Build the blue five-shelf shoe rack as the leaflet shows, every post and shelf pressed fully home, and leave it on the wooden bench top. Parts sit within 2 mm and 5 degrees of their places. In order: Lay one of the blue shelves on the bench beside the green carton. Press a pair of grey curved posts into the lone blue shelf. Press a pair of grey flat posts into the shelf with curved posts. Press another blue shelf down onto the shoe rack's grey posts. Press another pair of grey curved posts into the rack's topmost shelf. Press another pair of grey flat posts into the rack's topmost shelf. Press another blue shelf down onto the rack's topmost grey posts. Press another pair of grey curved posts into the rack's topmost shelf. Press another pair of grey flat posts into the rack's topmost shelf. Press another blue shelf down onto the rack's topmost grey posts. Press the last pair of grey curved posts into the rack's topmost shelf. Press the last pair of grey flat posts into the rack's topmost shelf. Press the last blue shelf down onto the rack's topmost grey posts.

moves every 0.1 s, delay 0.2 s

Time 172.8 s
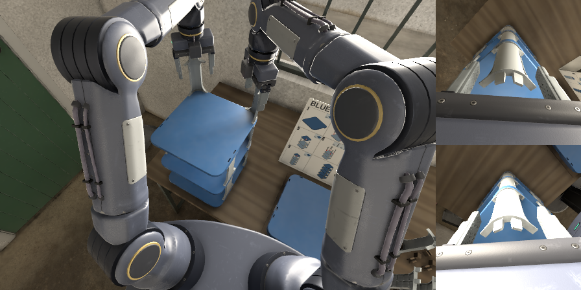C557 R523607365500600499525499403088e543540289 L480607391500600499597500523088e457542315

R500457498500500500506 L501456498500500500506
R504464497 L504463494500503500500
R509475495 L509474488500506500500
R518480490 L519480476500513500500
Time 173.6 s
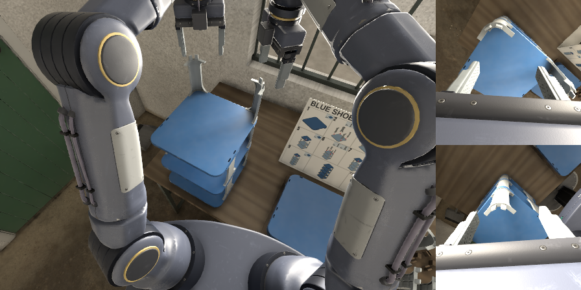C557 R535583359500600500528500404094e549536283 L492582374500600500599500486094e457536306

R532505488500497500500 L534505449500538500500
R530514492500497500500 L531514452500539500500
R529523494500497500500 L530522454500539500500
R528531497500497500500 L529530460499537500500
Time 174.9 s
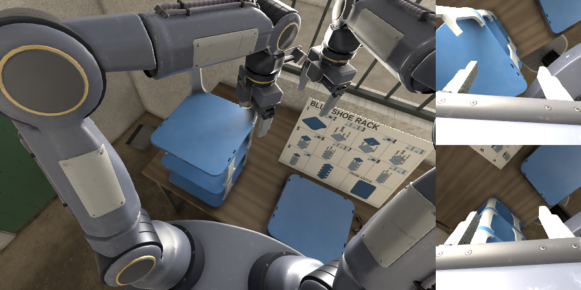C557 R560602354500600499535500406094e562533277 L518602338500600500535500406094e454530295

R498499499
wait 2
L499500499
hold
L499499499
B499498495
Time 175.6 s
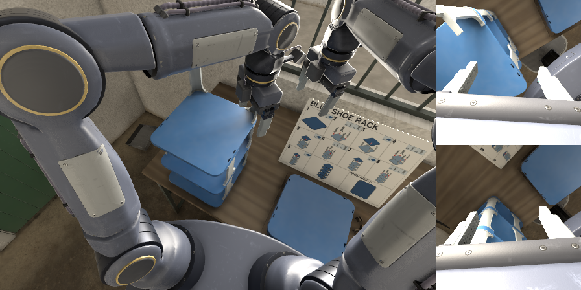C557 R560602354500600499535500406094e562533277 L518602338500600500535500406094e454530295

B496494486
B492488475
R502499498501500500500 B489483464
R502499498 B487479454
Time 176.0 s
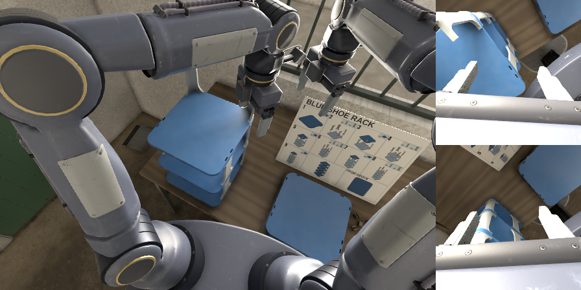C557 R560602354500600499535499406094e562533276 L518602338500600500535500407094e454530294

B484476446
B481473438
B479470431
B478468426
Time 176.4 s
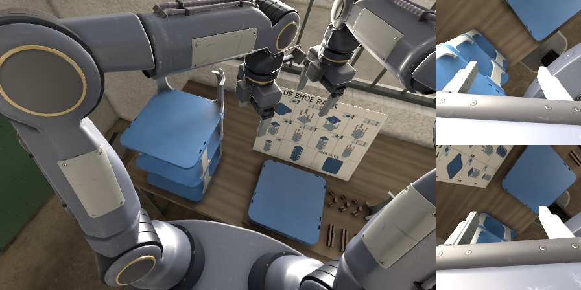C557 R560602354500600500535500406094e559533279 L518602338500600500535500406094e451530294

B476466421
B474465419
B474465420
B475465420
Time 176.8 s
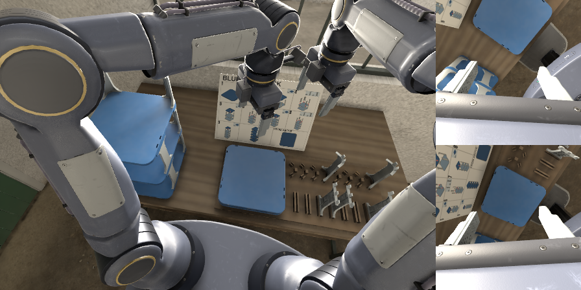C557 R560602354500600500535500406094e561533276 L518602338500600500535500406094e453530294

B476465420
B477466423
B478468427
B480471434
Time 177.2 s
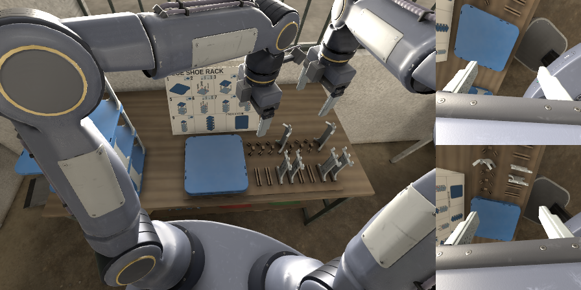C557 R560602354500600500535500406094e561533276 L518602338500600500535500406094e454530294

B482474441
B485478450
B488482459
B491486469
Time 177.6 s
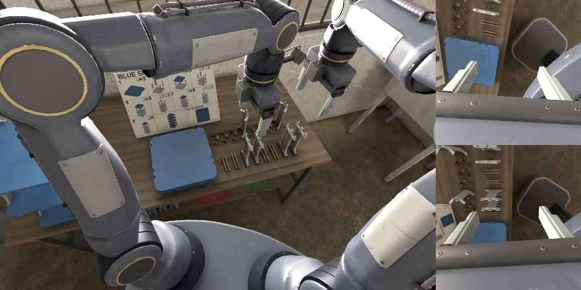C557 R560602355500600500535500406094e561533277 L518602338500600500535500406094e453530295

B494490478
B497496490
hold
hold
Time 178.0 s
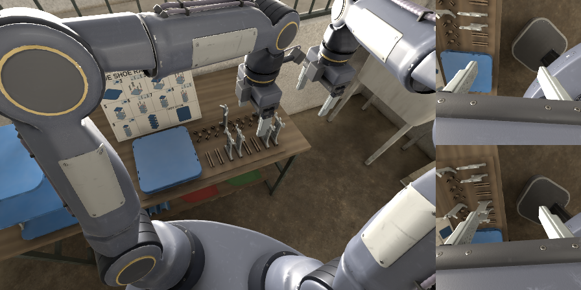C557 R560602355500600500535500406094e561533277 L518602339500600500535500406094e453530295

hold
hold
R500511504 L499511505
R499525512500501500500 L497525513500501500500
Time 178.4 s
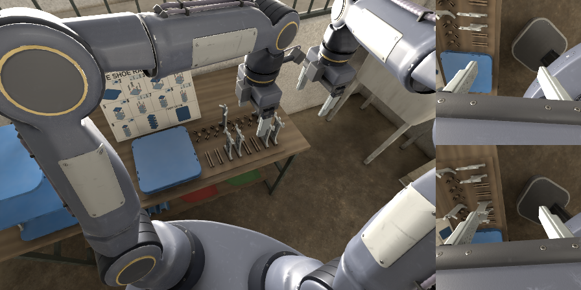C557 R560602355500600500535500406094e562533277 L518602338500600500535500407094e454530295

R496540522 L495540523
R493546528 L493547529
R491553532 L490553532
R490553532 L490553532
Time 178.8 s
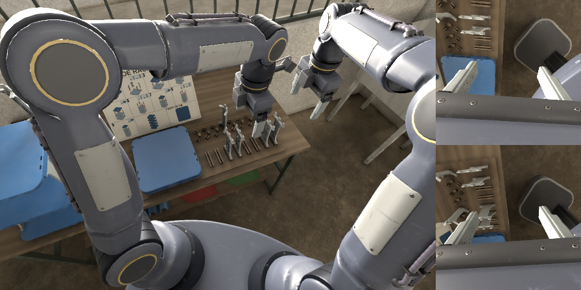C557 R559618363500600499534500406094e559538288 L516617347500600500535500406094e458533302

R490554531 L491554531
R492553530 L492553530
R492555530 L492554530
R493552528 L493551529
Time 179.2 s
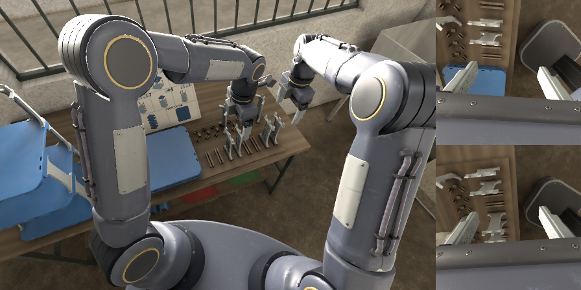C557 R555644378500600499534499406094e555552304 L512643363500600500535500406094e464542314

R495541522 L494541522
R496527515 L497527514
R498513507 L498513506
hold
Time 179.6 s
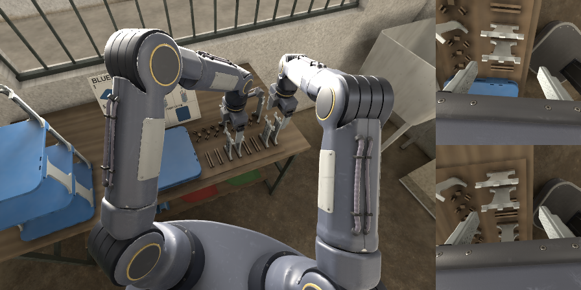C557 R553659386500600499534499406094e553566315 L510658371500600500535500406094e468551325

R500499499
L500499499
hold
hold
R501499499 L501499499
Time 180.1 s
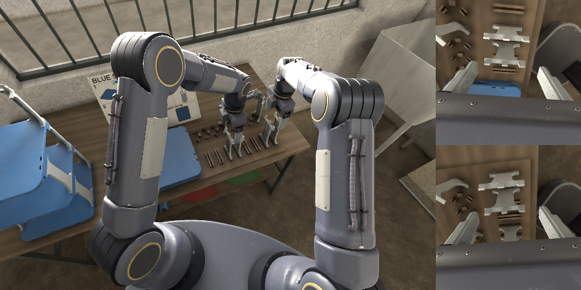C557 R553660387500600500534500406094e553567316 L510660371500600500535500406094e468552325

hold
hold
hold
R496509500 L497510500
R493521502500499500500 L494522501
